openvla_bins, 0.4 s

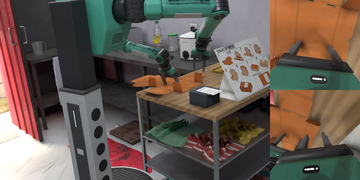R 396 -128 1946, -3 94 33, 96 12 -25, 46. L 231 -36 1977, 34 79 51, 69 16 -71, 96. Base. Camera 629, -10 -94 -32

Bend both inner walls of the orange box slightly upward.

119 120 154 134 72 111 107 108 135 115 128 130 129 224 128 128 128
